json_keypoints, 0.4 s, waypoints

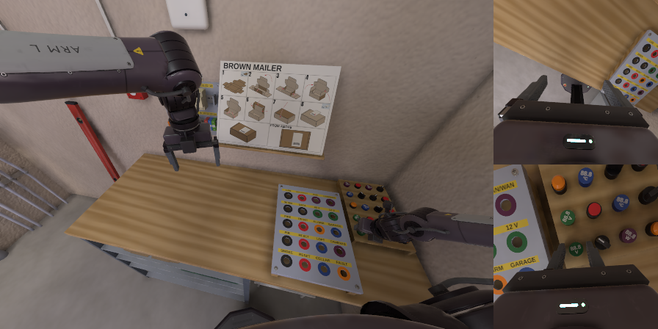R 352 -548 68, 35 -22 -91, -53 -85 0, 40. L 513 65 400, 0 0 -100, 0 -100 0, 110. Base. Camera 137 -18 738, 71 -13 -69, -18 -98 0
{"right": {"points": [310.0, -521.3, 177.4, 368.4, -521.9, 68.4, 336.4, -573.3, 68.3]}, "left": {"points": [513.6, 64.6, 520.4, 513.3, 0.0, 400.2, 513.3, 130.0, 400.6]}, "base": [0.0, 0.0, 0.000]}

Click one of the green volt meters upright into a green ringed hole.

{"right": {"points": [309.3, -520.9, 171.1, 367.8, -521.6, 62.1, 335.8, -572.9, 62.0]}, "left": {"points": [513.3, 65.3, 520.4, 513.1, 0.5, 400.3, 513.1, 130.5, 400.5]}, "base": [0.0, 0.1, -0.001]}
